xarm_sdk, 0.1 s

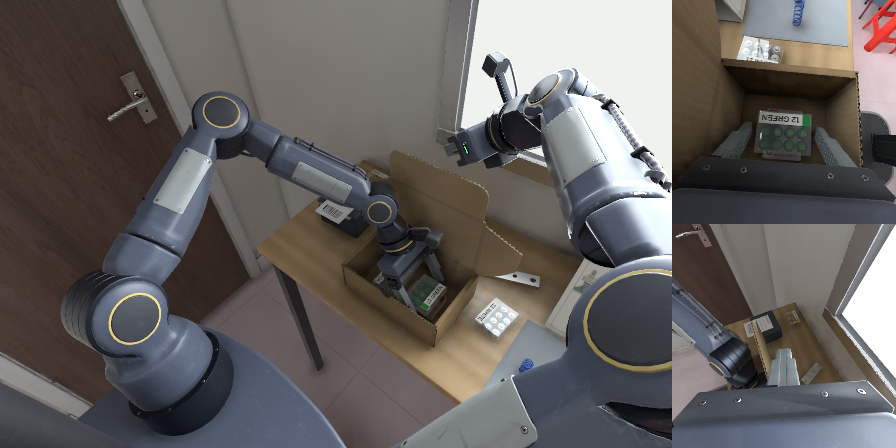R 601 -8 326, 22 70 -68, 95 -30 0, 0. L 496 -39 40, 0 -49 -87, -100 0 0, 90. Base. Camera 104 -258 745, 44 52 -74, 67 -73 -11
right.set_servo_cartesian([601.1, -8.5, 326.5, -179.9, -47.1, 72.2])
right.set_gripper_position(0)
left.set_servo_cartesian([495.6, -38.7, 39.9, 179.9, -29.5, -89.8])
left.set_gripper_position(695)
base.move(0.0, 0.0, 0.0)

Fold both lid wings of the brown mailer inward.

right.set_servo_cartesian([600.9, -8.4, 326.6, -179.9, -47.1, 72.2])
right.set_gripper_position(3)
left.set_servo_cartesian([495.6, -38.2, 43.6, 179.9, -29.5, -89.8])
